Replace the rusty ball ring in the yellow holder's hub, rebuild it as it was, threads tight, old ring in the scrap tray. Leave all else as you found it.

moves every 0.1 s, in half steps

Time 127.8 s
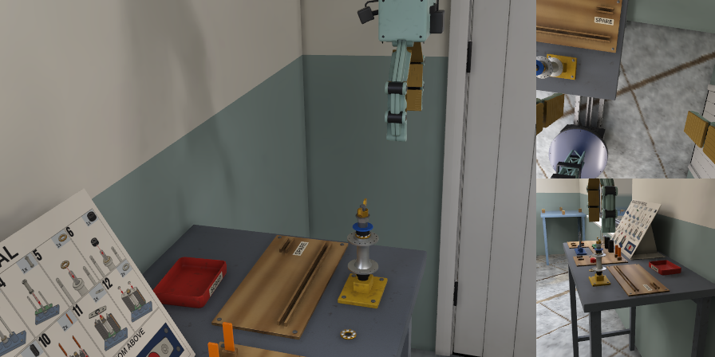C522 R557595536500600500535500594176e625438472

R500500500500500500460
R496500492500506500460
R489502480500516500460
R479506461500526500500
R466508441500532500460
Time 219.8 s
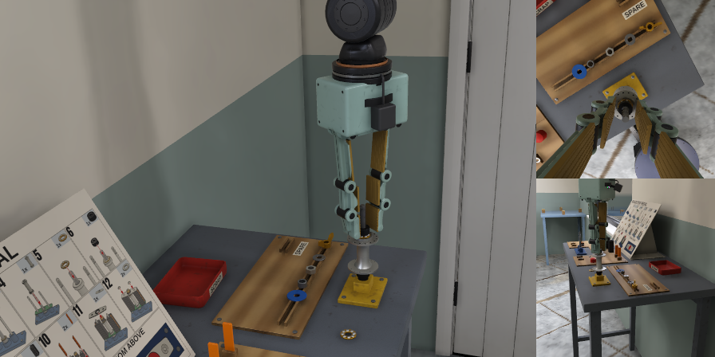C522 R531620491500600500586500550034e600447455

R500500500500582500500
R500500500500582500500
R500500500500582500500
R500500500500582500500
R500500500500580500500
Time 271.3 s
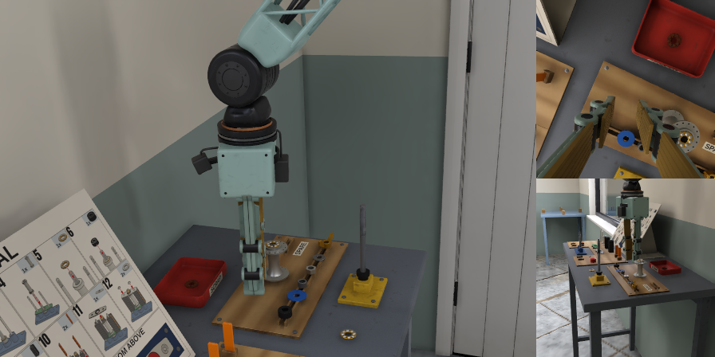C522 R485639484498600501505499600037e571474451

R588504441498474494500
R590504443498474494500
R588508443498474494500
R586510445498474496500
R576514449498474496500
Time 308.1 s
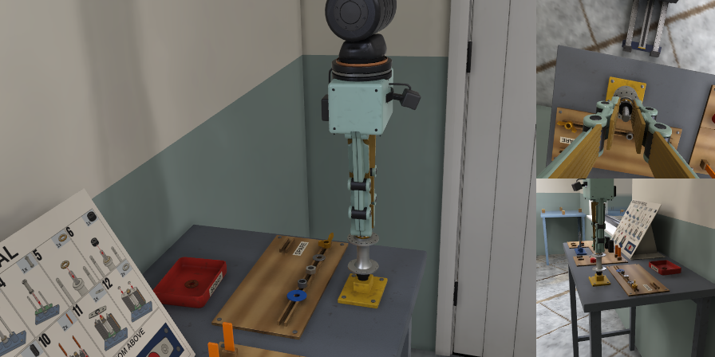C522 R531620491500600500470500405020e601447455

hold
hold
hold
hold
R500500500500498500500
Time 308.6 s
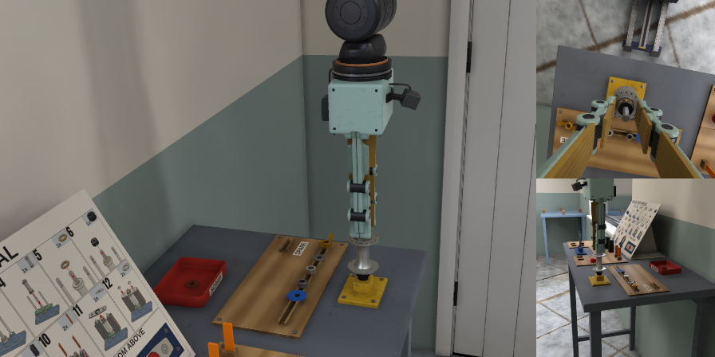C522 R531620491500600500470500405034e601447455

R500500500500476500500
R500500500500444500500
R500500500500422500500
R500500500500418500500
R500500500500418500500
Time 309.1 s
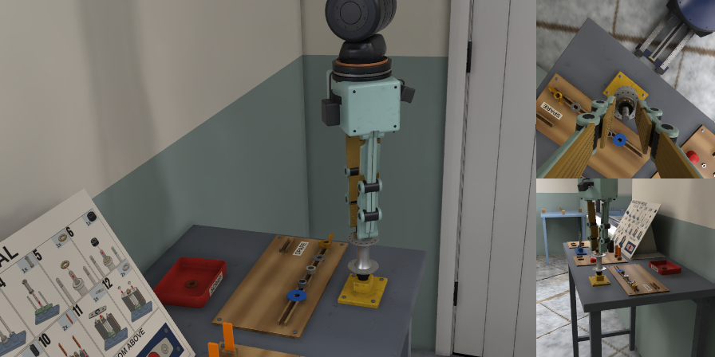C522 R531620491500600500526500403034e601447455

R500500500500418500500
R500500500500418500500
R500500500500418500500
R500500500500418500500
R500500500500418500500
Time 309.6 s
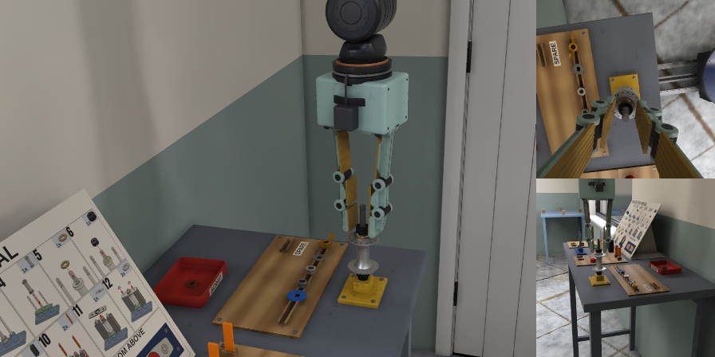C522 R531620491500600500585500448034e601447455

R500500500500418500500
R500500500500420500500
R500500500500420500500
R500500500500418500500
R500500500500418500500
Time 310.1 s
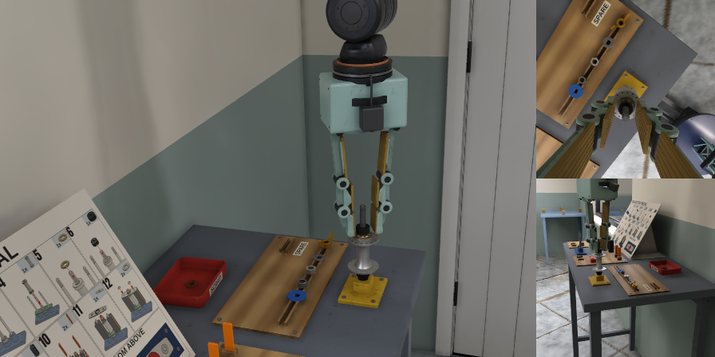C522 R531620491500600500598500520034e601447455

R500500500500418500500
R500500500500418500500
R500500500500418500500
R500500500500418500500
R500500500500418500500
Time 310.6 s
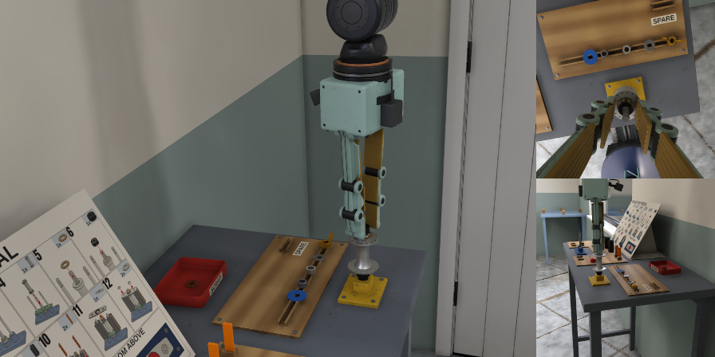C522 R531620491500600500557500582034e601447455

R500500500500418500500
R500500500500418500500
R500500500500420500500
R500500500500420500500
R500500500500418500500
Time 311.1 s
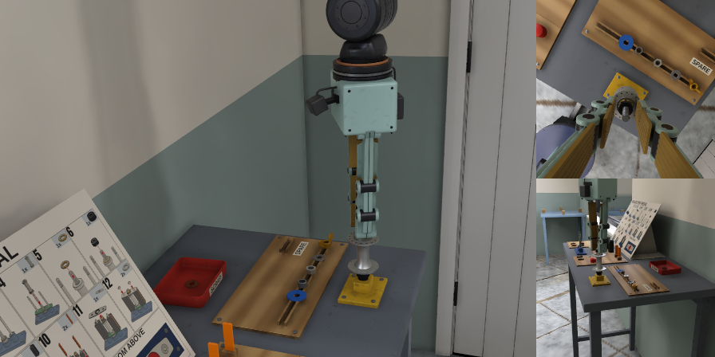C522 R531620491500600500494500600034e601447455

R500500500502418500500
R500500500502418500500
R500500500500418500500
R500500500500418500500
R500500500500418500500
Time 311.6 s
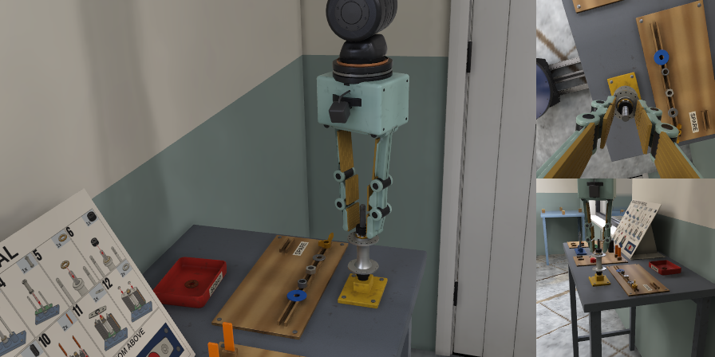C522 R531620491500600500422500562034e601447455

R500500500500418500500
R500500502500418500500
R500502500500420500500
R500500498500420500500
R500500500500418500500
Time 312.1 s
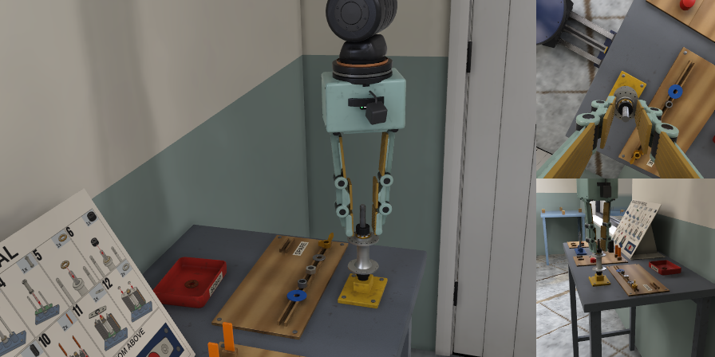C522 R531620491500600500400500492034e601447455

R500500500500418500500
R500500500500430500500
R500500500500462500500
hold
R500500500500500500500
R500500500500500500478
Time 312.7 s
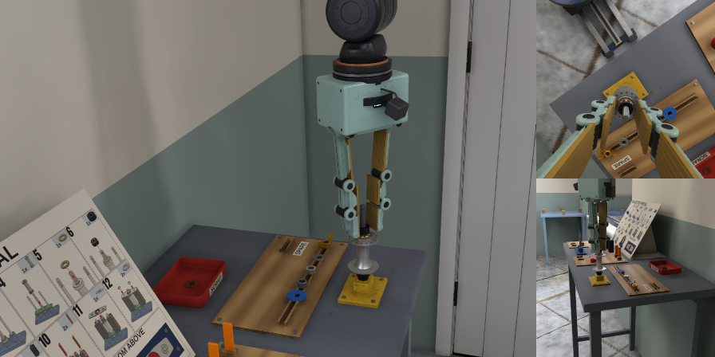C522 R531620491500600500411500454034e601447455

hold
hold
hold
hold
hold
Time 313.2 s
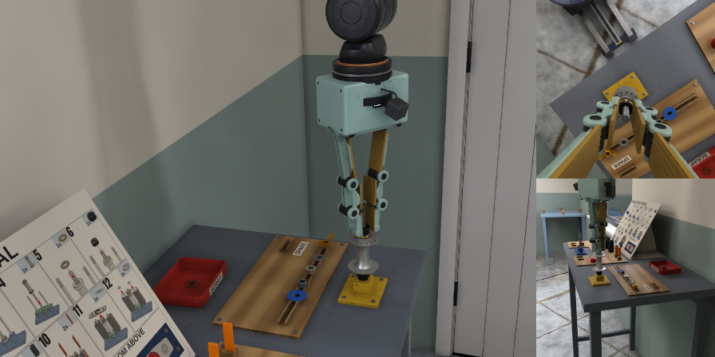C522 R531620491500600500411500454020e601447455

R500500500500512500500
R500500500500544500500
R500500500500570500500
R500500500500580500500
R500500500500582500500
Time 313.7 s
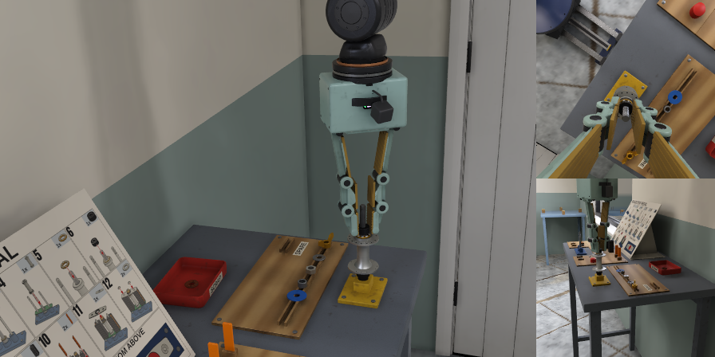C522 R531620491500600500400500495020e601447455

R500500500500582500500
R500500500500582500500
R500500500500582500500
R500500500500582500500
R500500500500582500500
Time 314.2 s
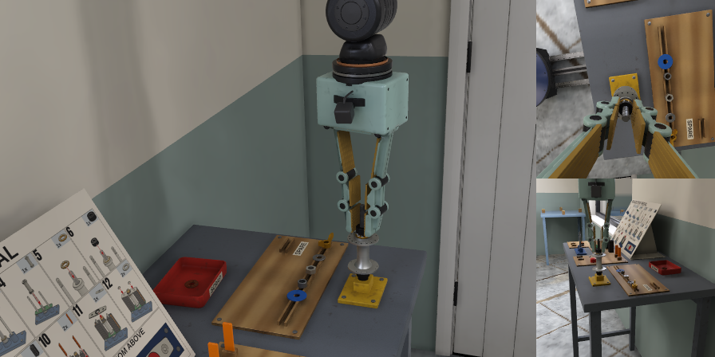C522 R531620491500600500424500565020e601447455

R500500500500582500500
R500500500500582500500
R500500500500580500500
R500500500500580500500
R500500500500582500500
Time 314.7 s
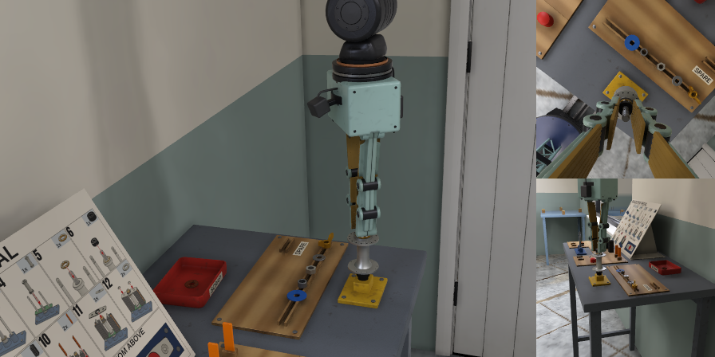C522 R531620491500600500489500599020e601447455

R500500500500582500500
R500500500500582500500
R500500500500582500500
R500500500500582500500
R500500500500582500500
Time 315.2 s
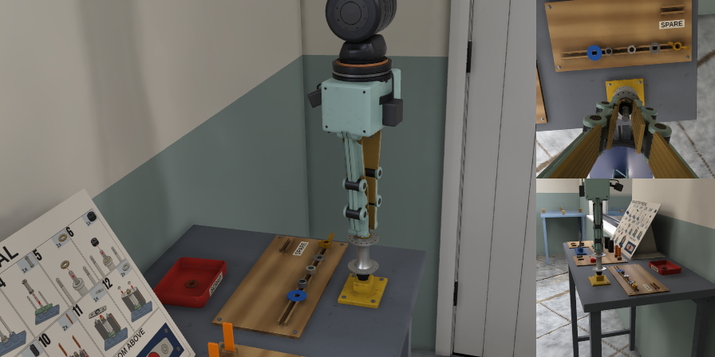C522 R531620491500600500560500580020e601447455

R500500500500582500500
R500500500500582500500
R500500500500582500500
R500500500500582500500
R500500500500582500500
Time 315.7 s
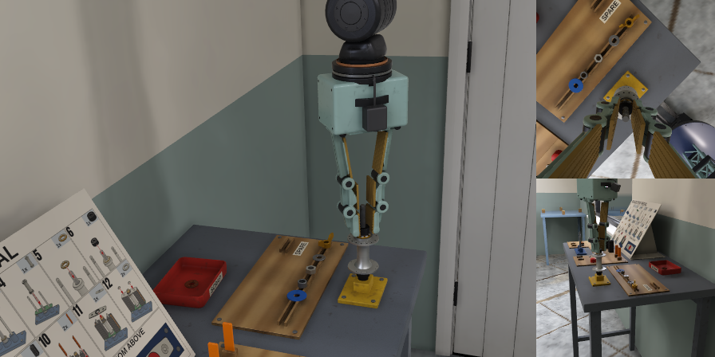C522 R531620491500600500599500516020e600447455

R500500500500580500500
R500500500500582500500
R500500500500582500500
R500500500500582500500
R500500500500582500500
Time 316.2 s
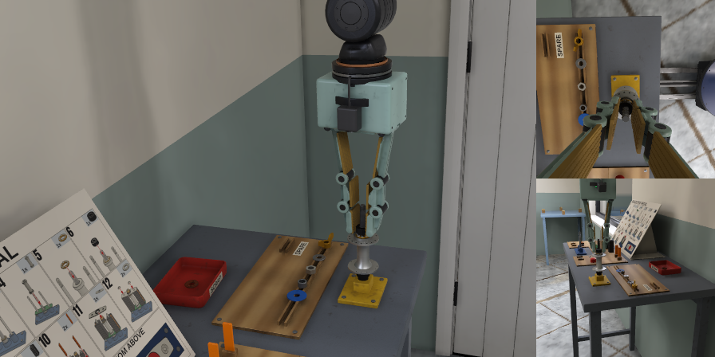C522 R531620491500600500583500444020e600447455

R500500500500582500500
R500500500500582500500
R500500500500582500500
R500500500500582500500
R500500500500582500500
